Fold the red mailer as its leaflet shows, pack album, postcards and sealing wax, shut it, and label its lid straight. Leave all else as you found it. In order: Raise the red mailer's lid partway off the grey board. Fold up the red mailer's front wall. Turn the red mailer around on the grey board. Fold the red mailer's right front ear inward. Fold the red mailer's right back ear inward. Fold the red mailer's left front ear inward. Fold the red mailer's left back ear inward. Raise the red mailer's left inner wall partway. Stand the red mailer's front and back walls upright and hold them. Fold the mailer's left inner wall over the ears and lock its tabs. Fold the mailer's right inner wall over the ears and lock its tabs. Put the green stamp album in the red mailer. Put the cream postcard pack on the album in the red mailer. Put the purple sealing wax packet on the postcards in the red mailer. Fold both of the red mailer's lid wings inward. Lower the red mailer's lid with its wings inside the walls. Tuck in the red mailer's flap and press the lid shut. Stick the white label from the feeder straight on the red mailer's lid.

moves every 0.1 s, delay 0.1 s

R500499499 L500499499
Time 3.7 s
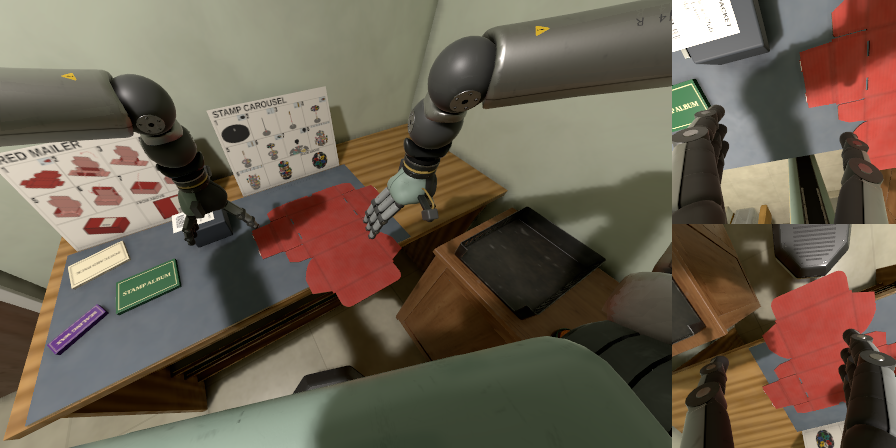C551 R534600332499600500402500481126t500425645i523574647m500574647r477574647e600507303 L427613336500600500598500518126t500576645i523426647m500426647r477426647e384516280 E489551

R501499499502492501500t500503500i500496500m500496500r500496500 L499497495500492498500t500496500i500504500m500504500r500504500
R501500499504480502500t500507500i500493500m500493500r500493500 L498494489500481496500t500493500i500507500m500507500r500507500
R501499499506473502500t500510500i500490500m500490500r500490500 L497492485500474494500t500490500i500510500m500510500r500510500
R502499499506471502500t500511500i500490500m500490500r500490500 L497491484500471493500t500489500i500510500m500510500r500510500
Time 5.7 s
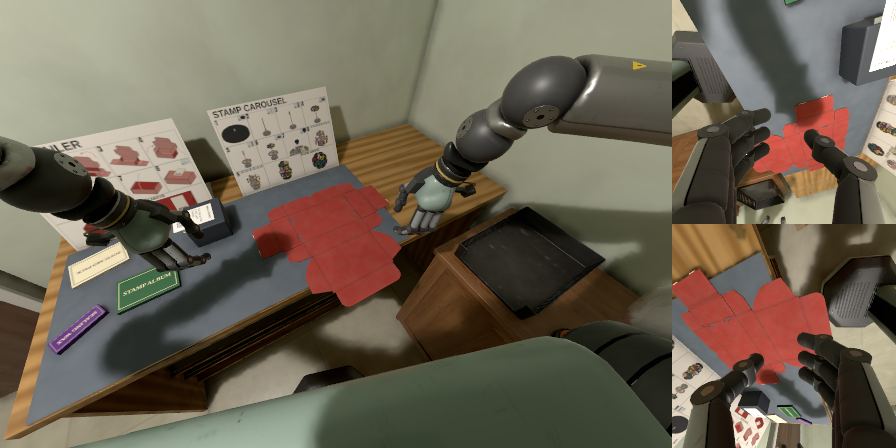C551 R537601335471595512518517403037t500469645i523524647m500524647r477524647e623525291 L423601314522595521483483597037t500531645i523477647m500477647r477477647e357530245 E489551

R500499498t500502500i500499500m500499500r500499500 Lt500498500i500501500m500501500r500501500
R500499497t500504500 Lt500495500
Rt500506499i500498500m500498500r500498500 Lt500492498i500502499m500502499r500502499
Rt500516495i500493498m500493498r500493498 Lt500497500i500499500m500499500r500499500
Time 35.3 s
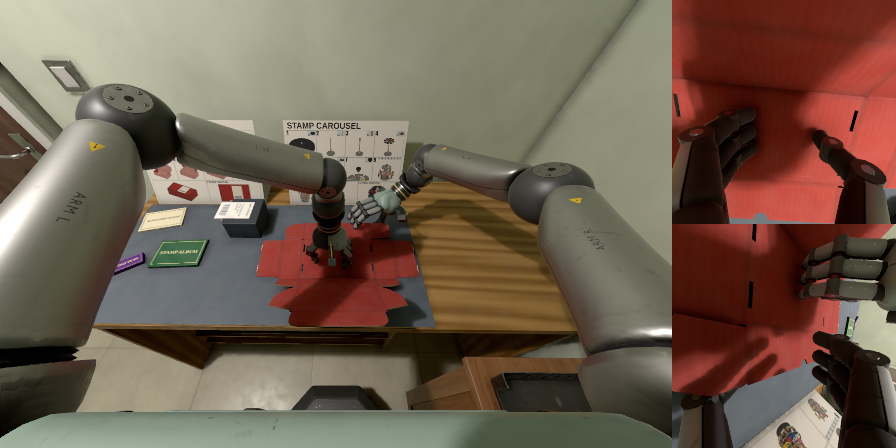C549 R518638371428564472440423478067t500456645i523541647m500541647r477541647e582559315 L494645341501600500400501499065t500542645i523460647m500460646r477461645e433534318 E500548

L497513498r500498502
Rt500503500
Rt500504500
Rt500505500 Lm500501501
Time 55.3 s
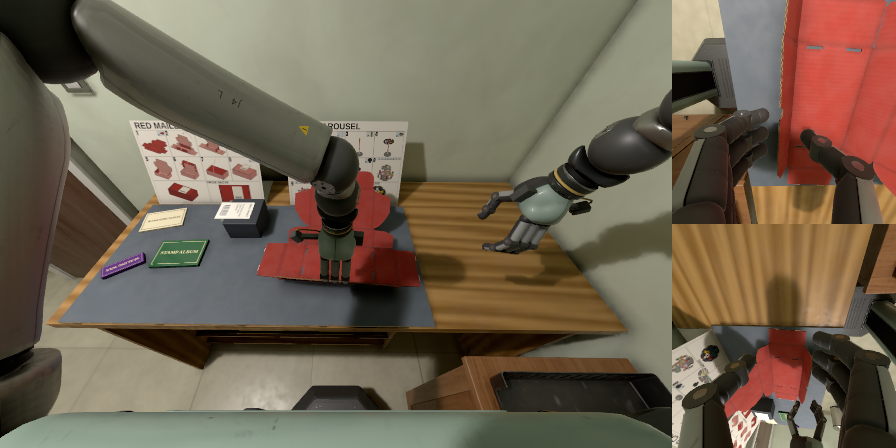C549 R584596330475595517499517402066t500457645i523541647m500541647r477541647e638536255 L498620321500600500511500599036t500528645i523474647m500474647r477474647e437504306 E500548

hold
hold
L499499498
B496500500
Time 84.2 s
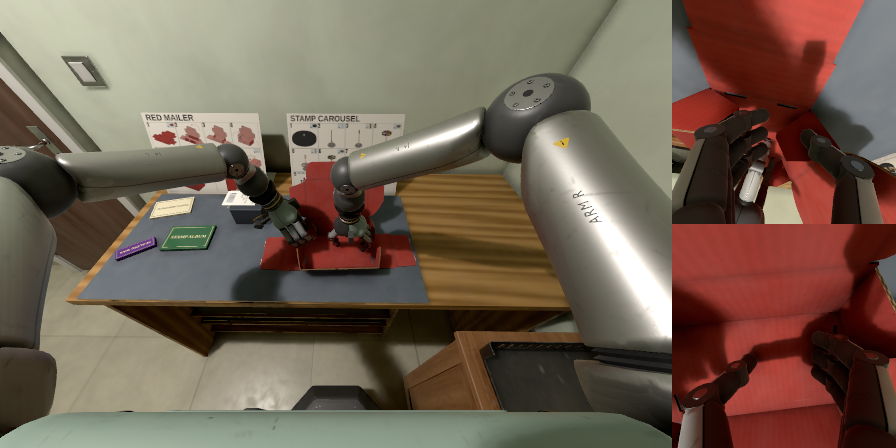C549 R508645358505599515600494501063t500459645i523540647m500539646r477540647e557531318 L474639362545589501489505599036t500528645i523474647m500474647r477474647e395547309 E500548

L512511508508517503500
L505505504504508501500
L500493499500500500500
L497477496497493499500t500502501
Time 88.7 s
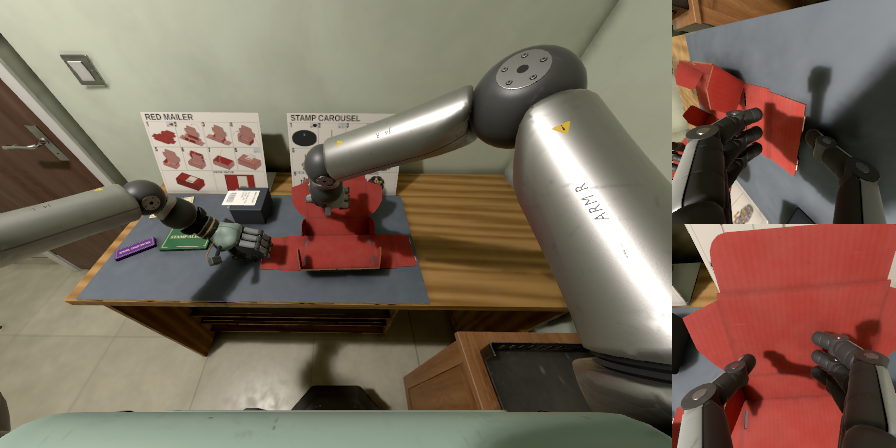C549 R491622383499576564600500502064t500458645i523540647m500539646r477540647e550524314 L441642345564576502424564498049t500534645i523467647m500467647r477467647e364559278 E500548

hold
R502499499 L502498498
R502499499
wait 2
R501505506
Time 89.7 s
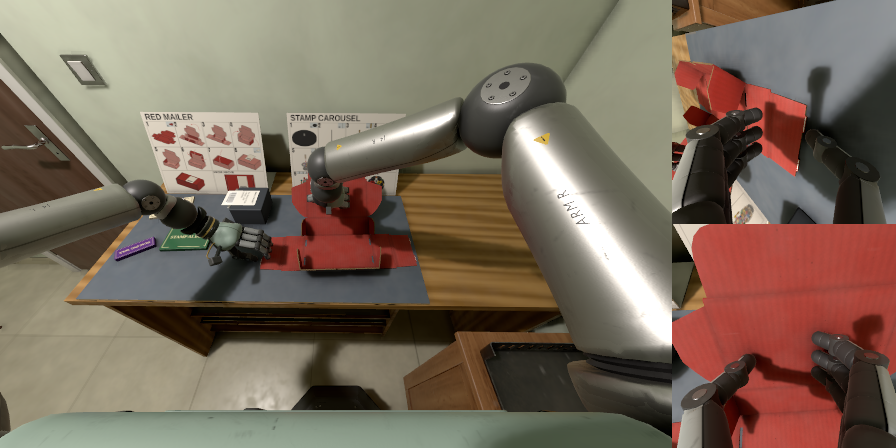C549 R491627389499577564600500502064t500458645i523540647m500539646r477540647e549528316 L441642345564576502424564498049t500534645i523467647m500467647r477467647e364559278 E500548

R501512512
R501513511
R500511508 L502498499
R501507503 L509499499
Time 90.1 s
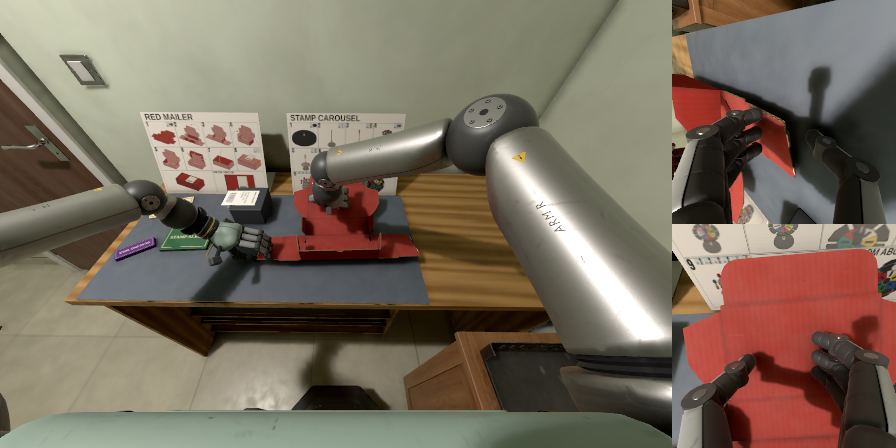C549 R491633394499577564600500502064t500458645i523540647m500539646r477540647e548536317 L441642345564577502424564498049t500534645i523467647m500467647r477467647e364558278 E500548

R501501501 L516499500
L520499500
R501498498 L519499500
R501492493 L512499499
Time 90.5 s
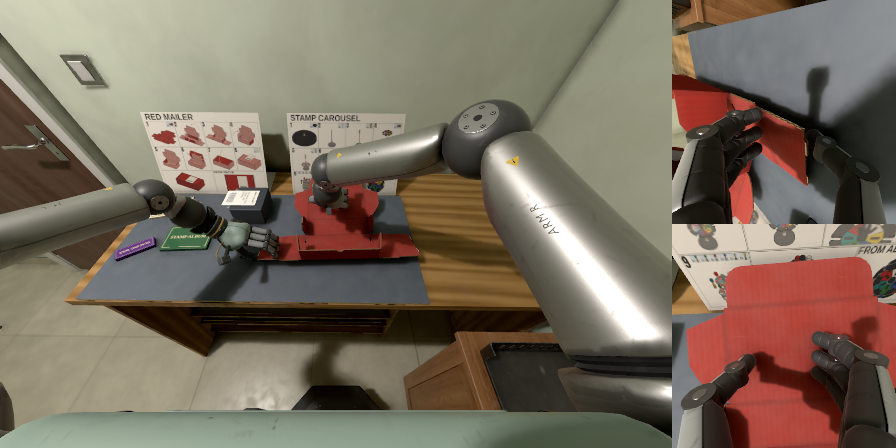C549 R491634395499576564600500502064t500458645i523540647m500539646r477540647e547538318 L448642345564576501424564498049t500534645i523467647m500467647r477467647e366559280 E500548

R501485488
R501481483
R502481480
R503482479
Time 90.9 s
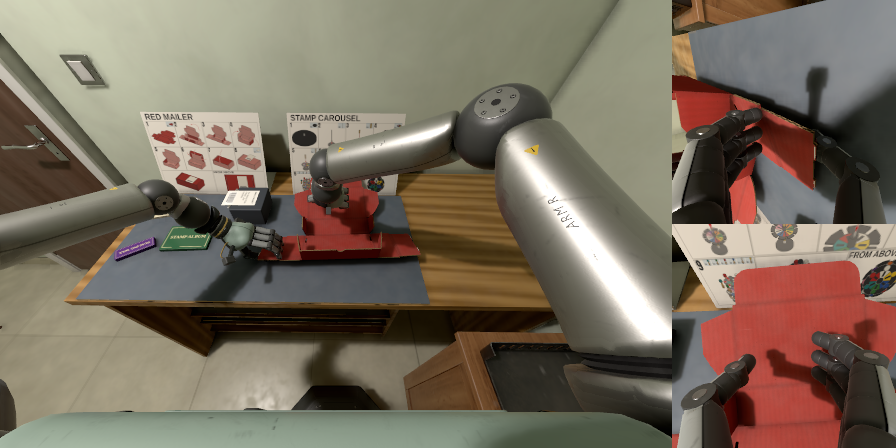C549 R491628390499576565600500503064t500458645i523540647m500539646r477540647e550533317 L449642345564576502424564498049t500535645i523467647m500467647r477467647e366560281 E500548

R504485477499500500500
R509494476493501499500
R514503475486501498500
R518509474483501497500
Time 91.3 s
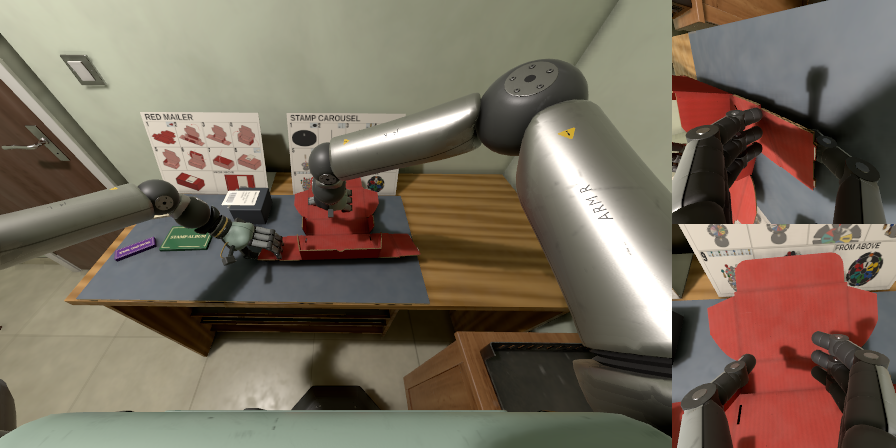C549 R493624381499579561600499502064t500458645i523540647m500539646r477540647e554527316 L449642345564576502424564498049t500535645i523467647m500467647r477467647e366560281 E500548

R519510473483501497500
R519511473483501497500
R520512473483501497500
R519512473483501497500
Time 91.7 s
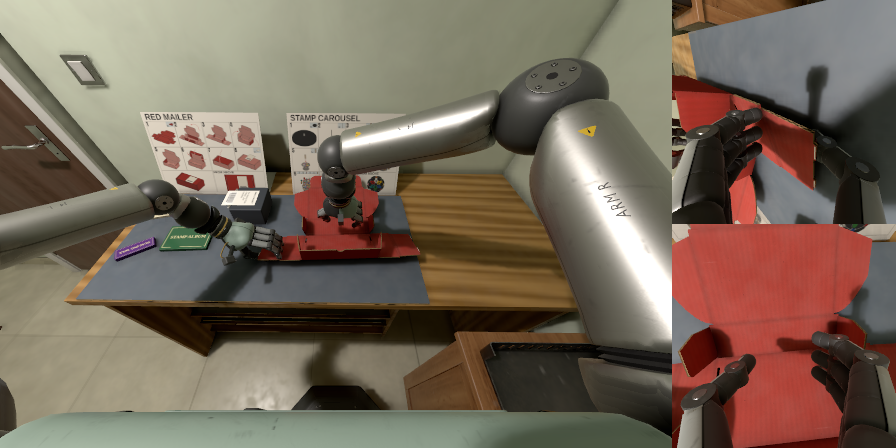C549 R502629368504593536600495501064t500458645i523540647m500539646r477540647e558527316 L449642345564576502424564498049t500535645i523467647m500467647r477467647e366560281 E500548

R518512475484502498500
R514517482488502498500
R509524487492500499500
R504526493496500499500
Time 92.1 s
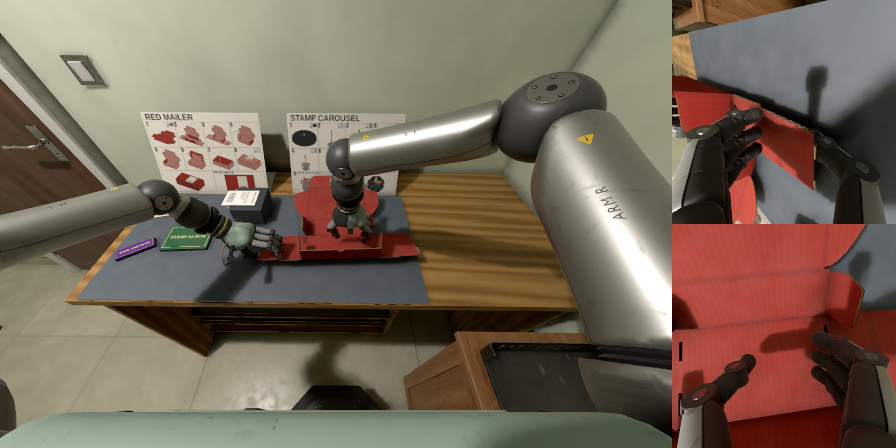C549 R508637359508598516600492501064t500458645i523540647m500539646r477540647e561531317 L449642345564576502424564498049t500535645i523467647m500467647r477467647e366560281 E500548

R502523498
R501518499
R501513499
R503510499
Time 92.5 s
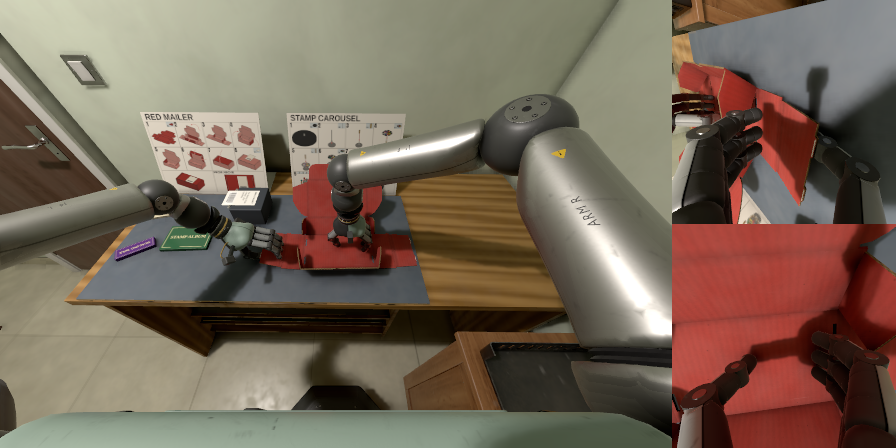C549 R508645358508599514600492501062t500459644i523540647m500540646r477540647e560537318 L449642345564576502424565498050t500535645i523467647m500467647r477467647e366560282 E500548

hold
Rt500498502
hold
hold
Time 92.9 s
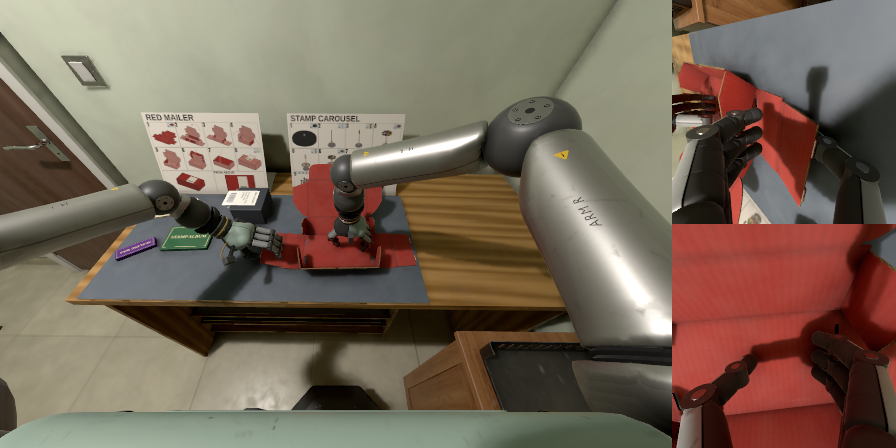C549 R508645358506599514600494501062t500460644i523540647m500540646r477540647e562537319 L449642346564576502424564498050t500535645i523467647m500467647r477467647e366560282 E500548

Rt500497502 Lt500499499
L503492501
L506480502500499500500
Rt500496502 L510471503500499501500
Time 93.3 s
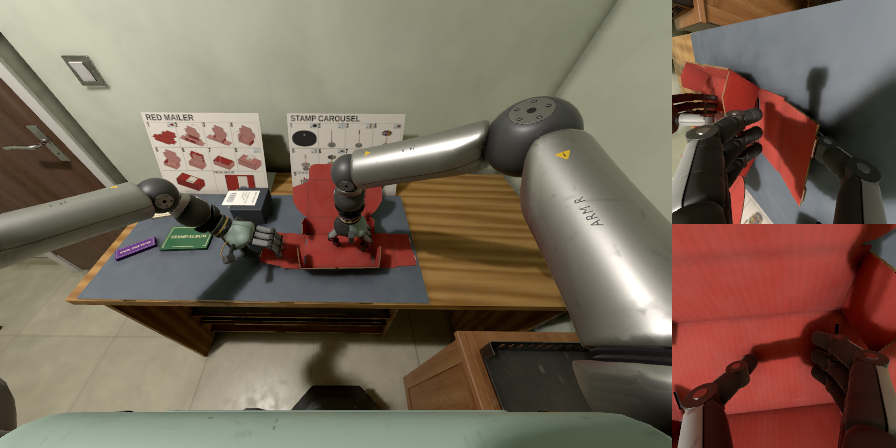C549 R508645358505599514600495501062t500460644i523540647m500540646r477540647e562537319 L450640346565576502424565498050t500535645i523467647m500467647r477467647e367560282 E500548

L512470503
L515472504500500502500t500499500e506487508
Rt500495502 L519474505500500504500e508485515
L522477505499500505500
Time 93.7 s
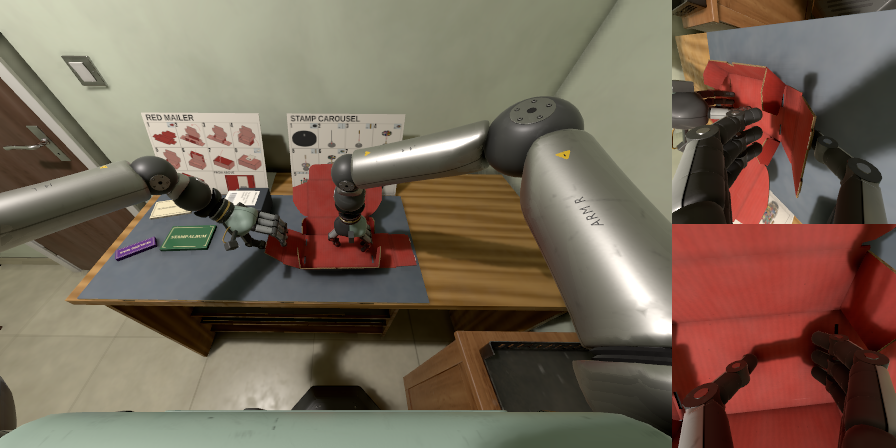C549 R508645359505599514600495501062t500460645i523540647m500540646r477540647e562537319 L455628348563578503422563497050t500535644i523467647m500467647r477467647e367555284 E500548

L526479505499500506500
Rt500495501 L528482506500500506500
L530486505500500506500t500498501
Rt500494501 L530491505500500505500
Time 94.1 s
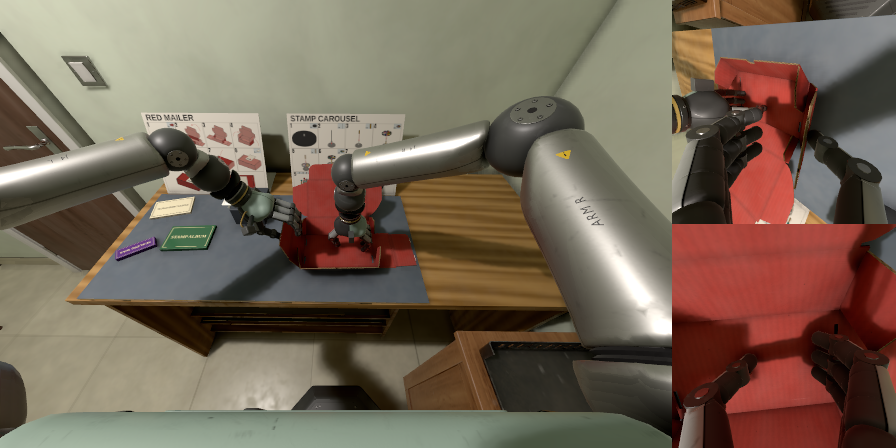C549 R508645359505599514600495501062t500459645i523540647m500540646r477540647e562537319 L466619350556583502417556497050t500535645i523467647m500467647r477467647e374550292 E500548

L531493506500500505500
L530498505500500505500t500498500
L529502504500500505500e528494521
L522504503e522496515
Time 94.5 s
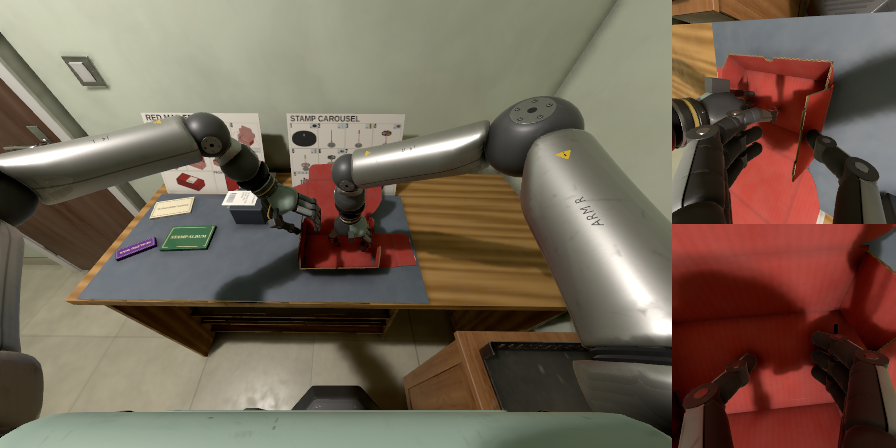C549 R508645359505599514600495501063t500459645i523540647m500540646r477540647e562537319 L477617352550587502413550497049t500535645i523467647m500467647r477467647e384547302 E500548

L511502502500500501500
Rt500494501 L501495500
L495486500
L493479500
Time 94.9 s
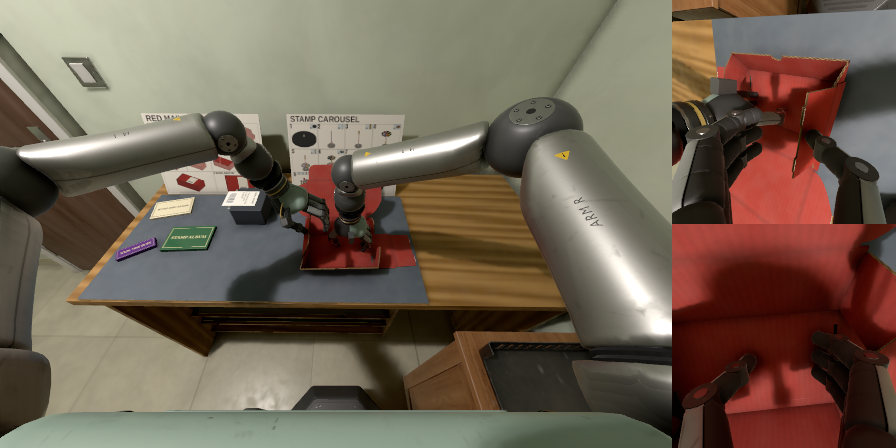C549 R508646358505599514600495502063t500459645i523540647m500540646r477540647e562538319 L482617352547588502412547497049t500534645i523467647m500467647r477467647e390546306 E500548

Rt500494500 L494478499t500499499
R502497498 L496482490499500507500
R501475499 L498488475499500519500t500500499e522469508
R503457500499502499500t500499500 L502494468502506523500t500501500e533459510
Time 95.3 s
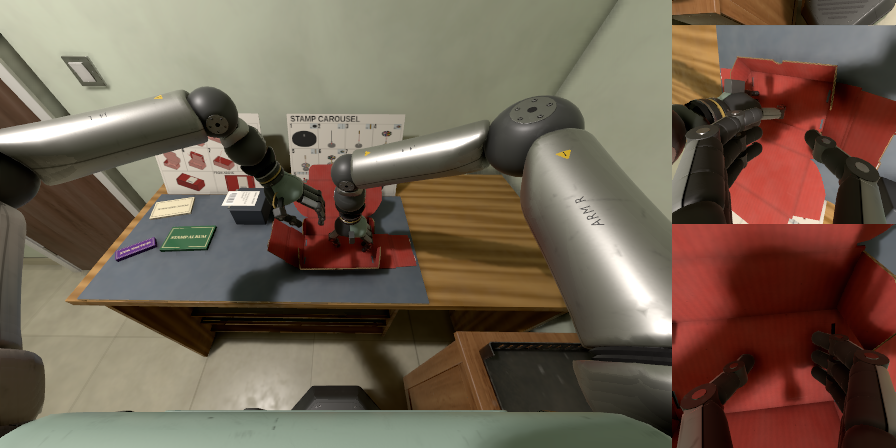C549 R509644357507599514600493501067t500455645i523540647m500540646r477540647e562537318 L480609349540592501409540496048t500533645i523467647m500467647r477467647e389540304 E500548

R510455498498506502500t500503500 L507500472507517518500e531466508
R517465500495514506500t500504500 L511505479509525514500e530470506
R524479503490523510500t500504500 L513510485510528512500e531476506
R530488505488529513500 L514512488510528511500e531485508
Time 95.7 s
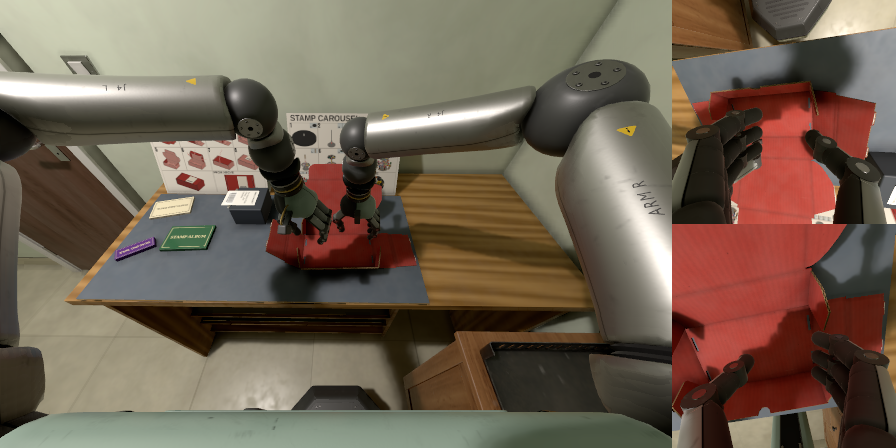C549 R513626358502600507599499486066t500456645i523540647m500540646r477540647e568527315 L482609338516599505404514526049t500534645i523467647m500467647r477467647e402524307 E500548

R532492505487531514500 L515512489510528511500e531492509
R533492504487531514500 L515511488510528511500e532493508
R532492502488530514500 L514510486510528511500e532492506
R532491503488531515500 L514510486510528511500e533492505
